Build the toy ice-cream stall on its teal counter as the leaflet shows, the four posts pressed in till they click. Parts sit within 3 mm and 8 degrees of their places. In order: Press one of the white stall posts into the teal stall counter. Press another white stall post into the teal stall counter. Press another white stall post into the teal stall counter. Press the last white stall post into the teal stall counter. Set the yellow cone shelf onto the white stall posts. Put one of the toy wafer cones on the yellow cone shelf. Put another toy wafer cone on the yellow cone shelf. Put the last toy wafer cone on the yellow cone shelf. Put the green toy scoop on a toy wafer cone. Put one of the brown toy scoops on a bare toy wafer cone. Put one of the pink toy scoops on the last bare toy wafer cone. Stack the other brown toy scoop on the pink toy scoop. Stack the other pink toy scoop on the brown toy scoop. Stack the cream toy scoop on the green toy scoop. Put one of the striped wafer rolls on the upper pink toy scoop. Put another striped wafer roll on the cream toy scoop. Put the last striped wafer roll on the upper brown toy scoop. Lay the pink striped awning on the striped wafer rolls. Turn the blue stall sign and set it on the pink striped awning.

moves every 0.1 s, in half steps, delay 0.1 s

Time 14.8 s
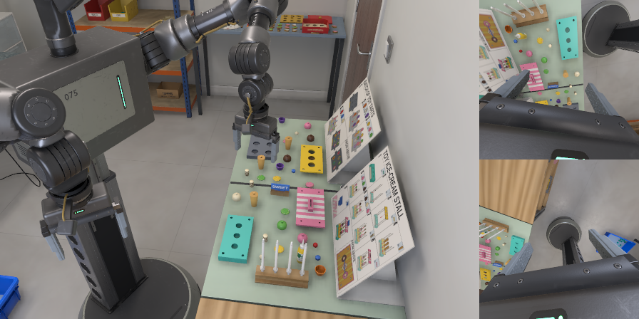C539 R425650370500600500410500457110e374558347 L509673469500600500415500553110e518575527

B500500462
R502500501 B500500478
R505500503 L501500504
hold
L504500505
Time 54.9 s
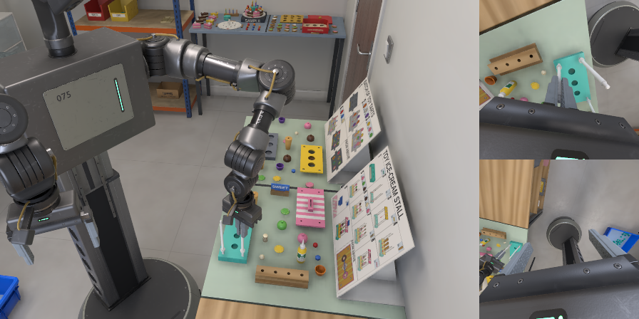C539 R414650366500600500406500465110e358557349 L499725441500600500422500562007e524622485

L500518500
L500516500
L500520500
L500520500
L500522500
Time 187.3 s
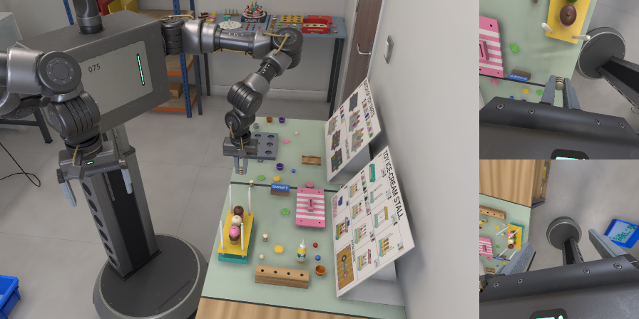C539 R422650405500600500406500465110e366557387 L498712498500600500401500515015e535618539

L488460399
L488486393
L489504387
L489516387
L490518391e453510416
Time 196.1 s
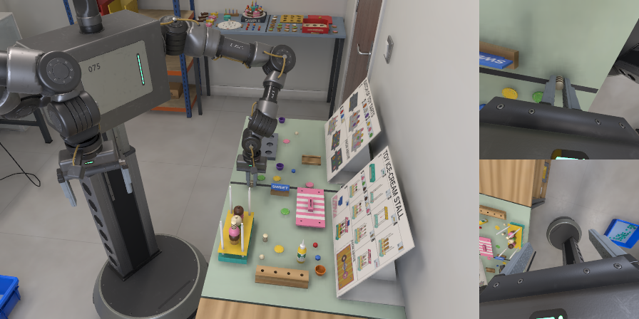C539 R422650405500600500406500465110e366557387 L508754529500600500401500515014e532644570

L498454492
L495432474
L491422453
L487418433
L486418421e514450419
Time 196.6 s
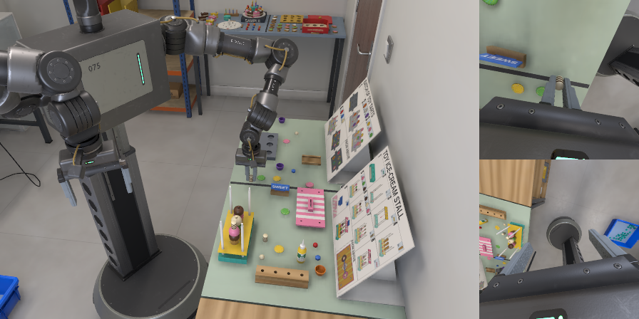C539 R422650405500600500406500465110e366557387 L507743525500600499401500515014e534637567

L484418415
L484418413
L484420415
L484418413
L482418414
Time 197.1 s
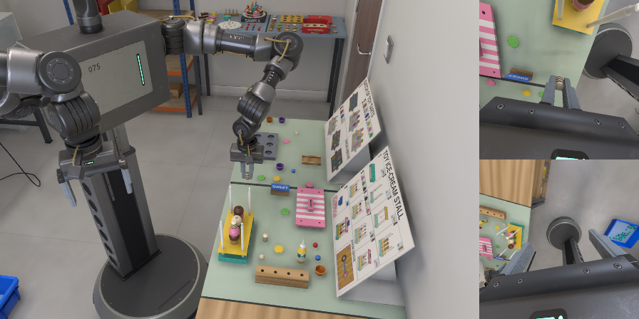C539 R422650405500600500406500465110e366557387 L503723504500600500401500515014e536625547

L482422414
L483434409e479444419
L484454407e471442413
L484490407e467466412
L483522409e466502416
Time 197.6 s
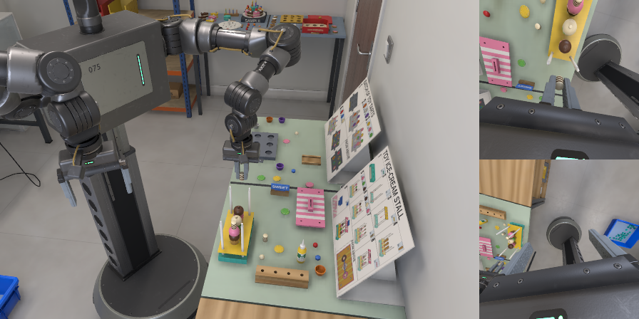C539 R422650405500600500406500465110e366557387 L499706483500600500401500515014e532611527

L482554414e463538419
L486568421498498499500e464560431
L490568443e472566454
L495552466e483550476
L499530488
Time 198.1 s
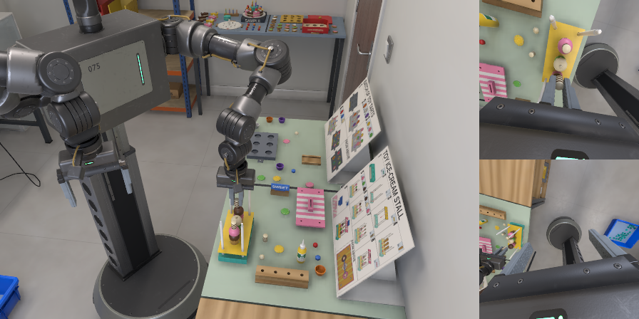C539 R422650405500600500406500465110e366557387 L495717463500600500401500514014e523619509

hold
hold
hold
hold
L500510500
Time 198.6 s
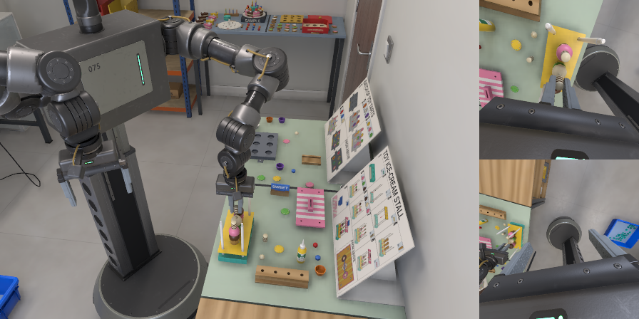C539 R422650405500600500406500465110e366557387 L495720461500600499401500514014e522622507

L499520502
L499524502
L501520502
L502514499
L500512500
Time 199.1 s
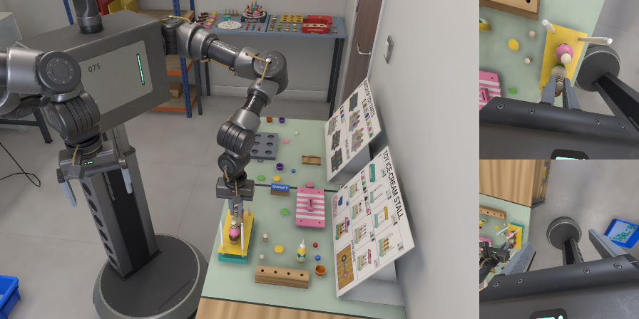C539 R422650405500600500406500465110e366557387 L495724461500600500401500514014e521625507

L498508499
L498504501
hold
hold
L500500500501500502518
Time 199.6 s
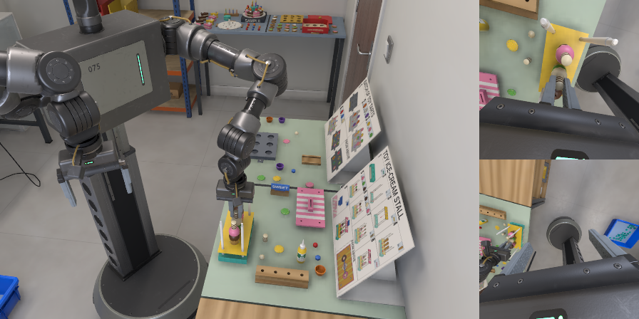C539 R422650405500600500406500465110e366557387 L495726461500600500401500514014e521626507

hold
hold
hold
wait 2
L500488500
L500470500
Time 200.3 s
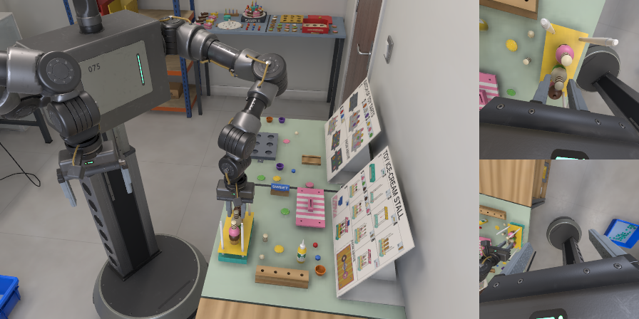C539 R422650405500600500406500465110e366557387 L495726461499600500401499514032e521626507

L504452501
L513446501
L529454500
L551474498
L565502500502502499500e509488516
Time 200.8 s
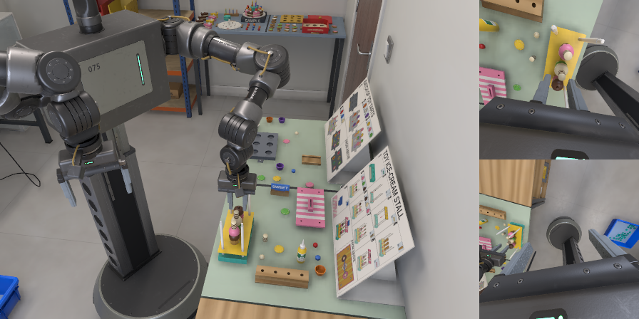C539 R421650405500600500406500465110e366557387 L497716461500600499401500514032e523620509

L564530498
L554558499
L548582499
L546594500
L541596499
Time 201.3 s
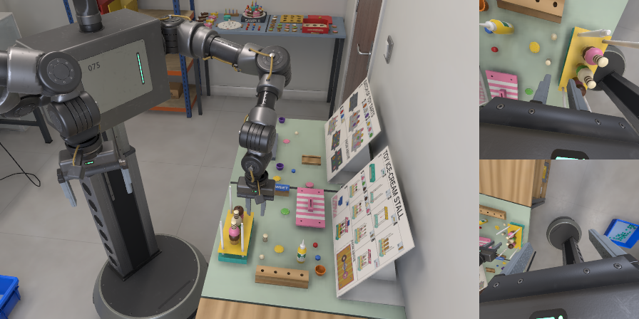C539 R422650405500600500406500465110e366557386 L511725461499600501401499515032e524624511

L533586499
L521566500
L510542499
hold
L500504500
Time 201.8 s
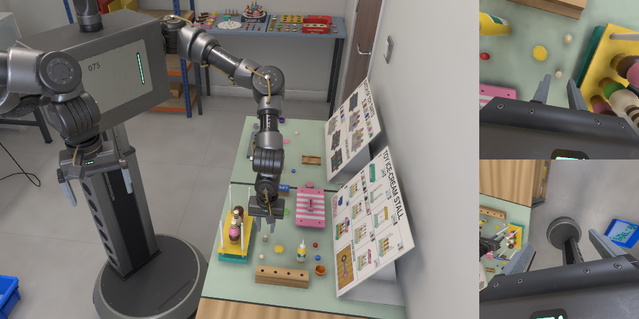C539 R422650405500600500406500465110e366557386 L518743461499600501401499515032e520637509

hold
hold
L500522500e494508493
L500542500
L500552500
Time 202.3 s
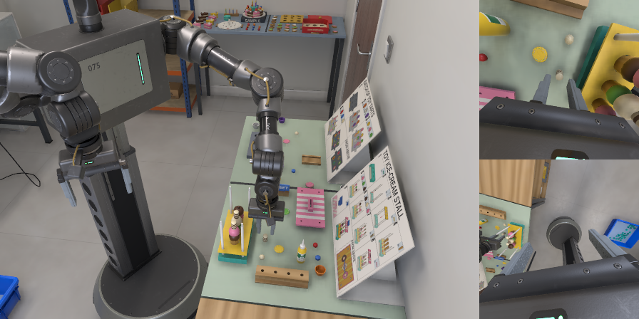C539 R422650405500600500406500465110e366557387 L519747461500600500401500515032e519638509

L499544498
L500528500
L500512500
L500502500
hold
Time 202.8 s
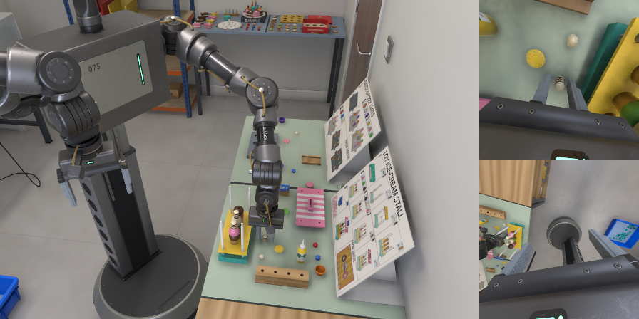C539 R422650405500600500406500465110e366557387 L519754460500600500401500515032e516644507

hold
hold
L500500500500500500468
hold
hold
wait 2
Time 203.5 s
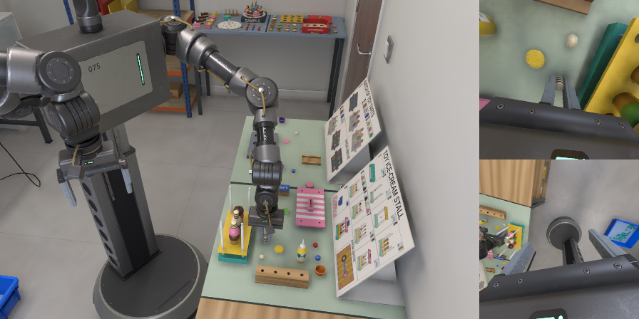C539 R422650405500600500406500465110e366557387 L519754460500600500401500515015e516645507

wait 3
L500496500
L498476501
L499452502
L491422507
L482400511e536426523
L469390515500500500500e534418526
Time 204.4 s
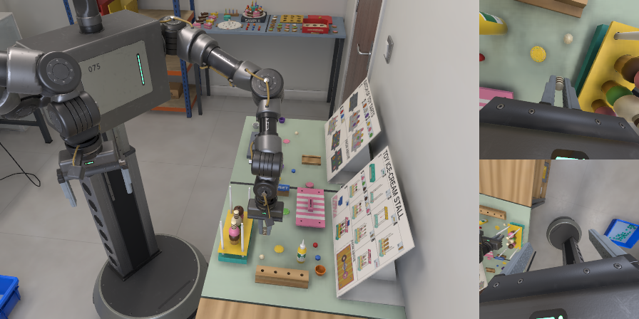C539 R422650405500600500406500465110e366557387 L517743461500600500401500515015e519639509

L460392520e528422525
L453396526e524430524
L449400527e518436520
L441422533e512452513
L435448535e506468507
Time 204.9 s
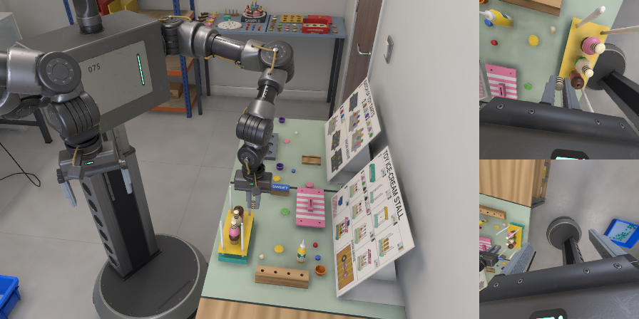C539 R421650405500600500406500465110e366557387 L508720466501600499401501515015e526620515

L442482531
L457512523
L477534513
L489544505
L499532502
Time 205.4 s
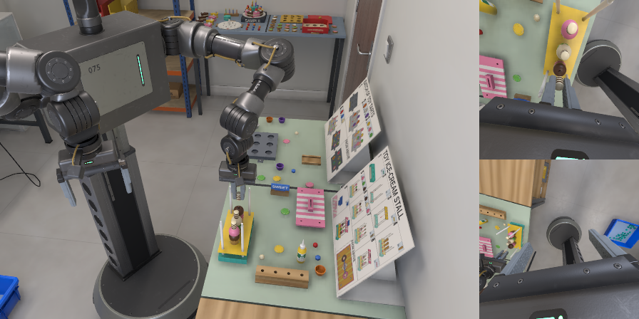C539 R421650405500600500406500465110e366557387 L496718472500600500401500515015e527619516

L498512501500498500500
hold
hold
L500500500
L500506500
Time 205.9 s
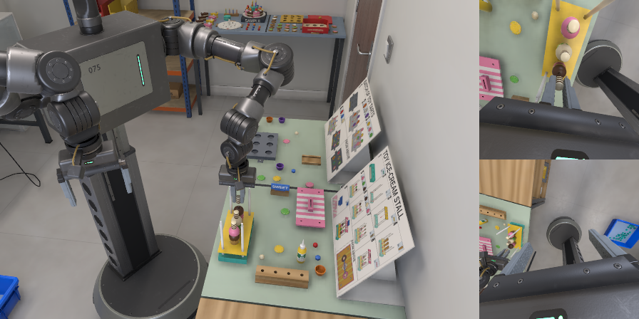C539 R421650405500600500406500465110e366557387 L496720472500600500401500514015e527622516

L500518500
L498522499
L499520498
L500516500
L501514502
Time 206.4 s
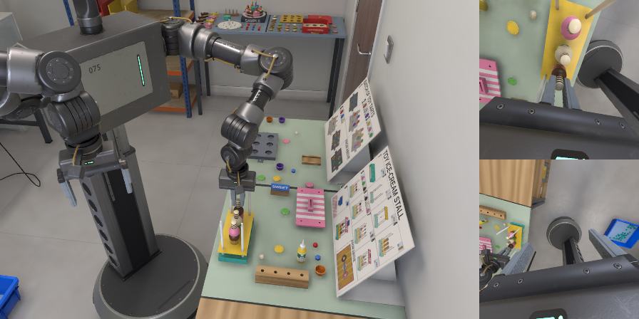C539 R422650405500600500406500465110e366557387 L496724472500600500401500514015e526625515

L501510502
L500506500
hold
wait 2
L500500500500500500522
hold
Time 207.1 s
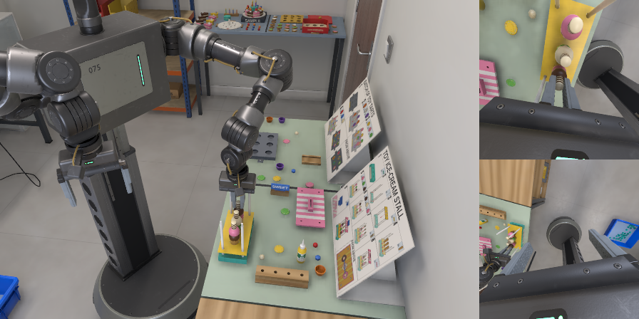C539 R422650405500600500406500465110e366557387 L496726472500600500401500514015e526627515

hold
hold
hold
hold
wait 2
L501486502
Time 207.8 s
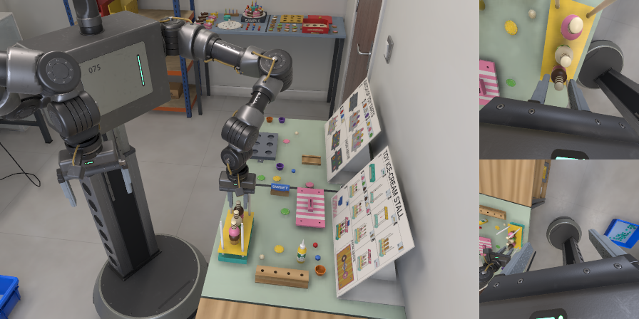C539 R422650405500600500406500465110e366557387 L496726472500600500401500514037e526627515

L501464502
L502436501
L502412501e509432508
L516412506e511428518
L535432513
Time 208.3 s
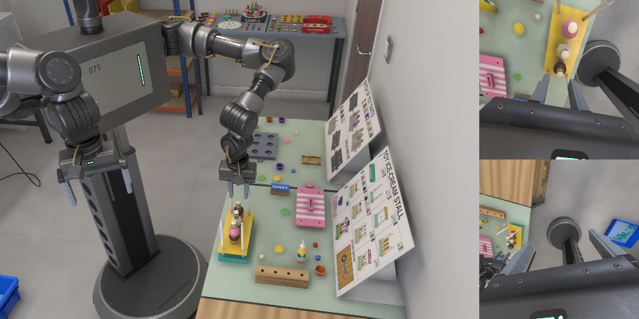C539 R422650405500600500406500465110e366557387 L497713472500600500401500514037e527619517

L563462526
L589484537
L606504543
L606524543
L601544540e514520550
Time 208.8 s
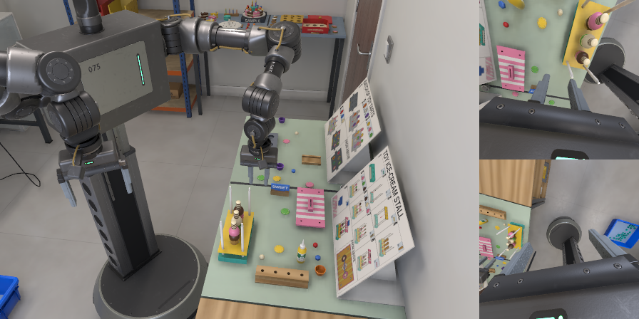C539 R422650405500600500406500465110e366557387 L515707480500600500401500514037e532611529

L594560538e511528538
L591568535
L591572535
L591574536
L591572536498498499500
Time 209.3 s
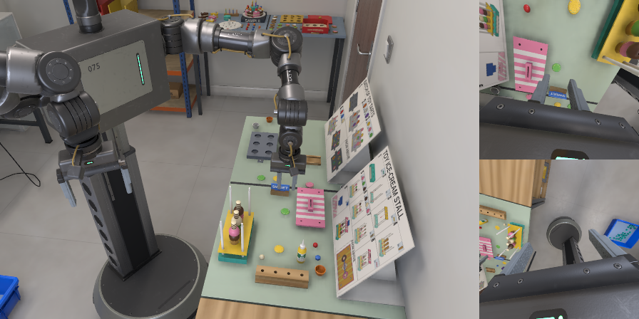C539 R421650405500600500406500465110e366557387 L539722488499600501401499514037e535618539

L589572537
L587572536
L572568527
L549558517
L524542506
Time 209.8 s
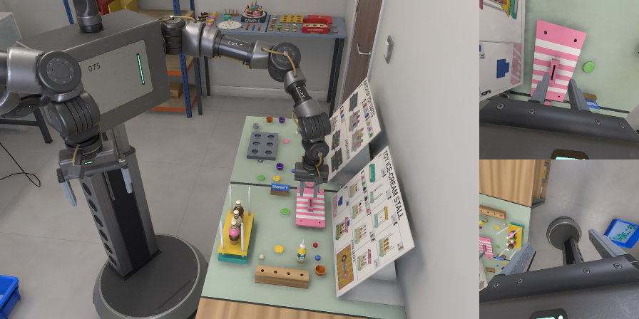C539 R422650405500600500406500465110e366557387 L559739497499600500401499514037e534631539

L509520502
hold
hold
L500500500
L500504500
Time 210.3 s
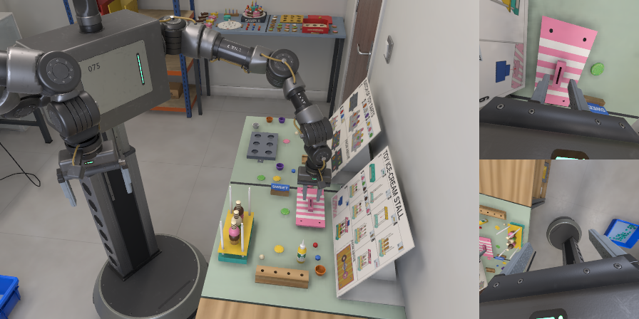C539 R421650405500600500406500465110e366557387 L561743497500600500401500514037e532635537

L500518500
L499532498
L499538498
L500536500
L500524500
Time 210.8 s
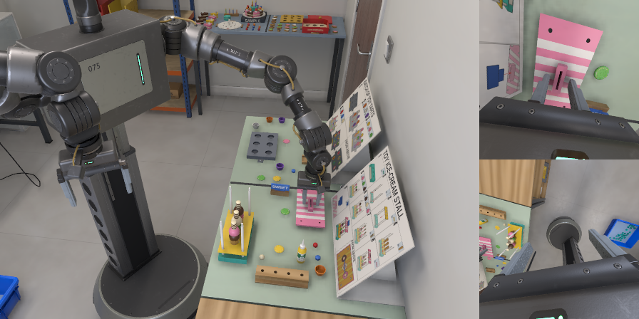C539 R422650405500600500406500465110e366557387 L561749497500600500401500514037e531639535

hold
hold
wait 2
L500500500500500500464
hold
hold
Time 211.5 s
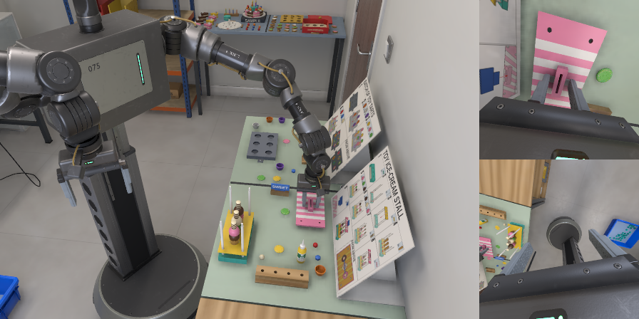C539 R422650405500600500406500465110e366557387 L561751497500600500401500514037e530642534

hold
hold
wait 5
L500496500
L499476498e509474504
L495454497
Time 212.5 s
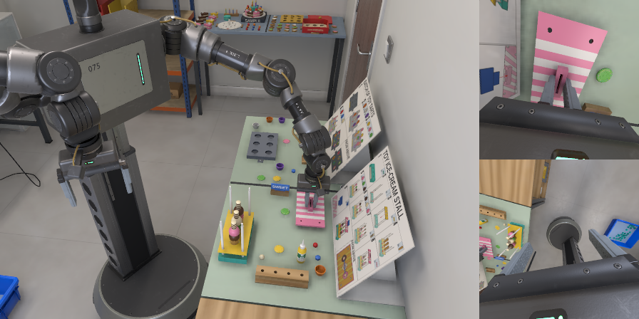C539 R422650405500600500406500465110e366557387 L561751497500600500401500514017e530642534

L480430487
L459418478
L439414467
L426418459
L420422454e504444493
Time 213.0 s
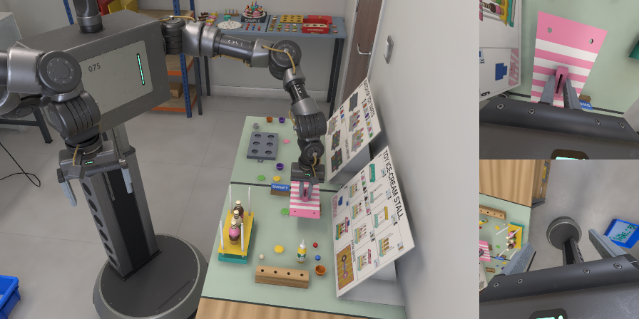C539 R422650405500600500406500465110e366557387 L552733492501600499401501514017e534629539

L418424455
L418424455
L418424455
L418424455501502502500
L417428455
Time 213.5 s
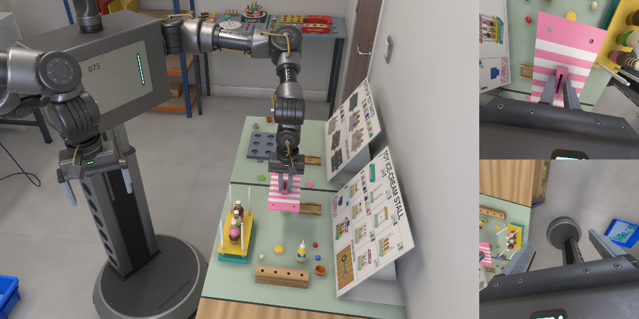C539 R422650405500600500406500465110e366557387 L533715482500600499401501514017e534617536

L414442452
L409458449e479472440
L404478446
L401490445
L402502449
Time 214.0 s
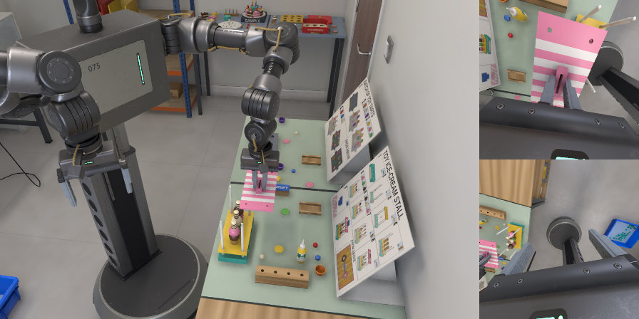C539 R422650405500600500406500465110e366557387 L511704470500600500401500514017e530609523

L414508454
L439518467
L463524481
L485518492
hold
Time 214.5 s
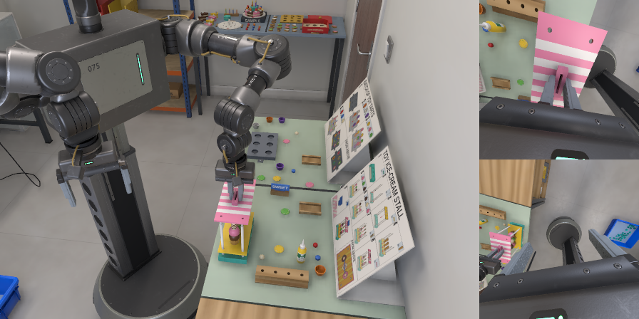C539 R421650405500600500406500465110e366557387 L495707461500600500401500514017e523613509

hold
L501500502
hold
L500504500
L500510500
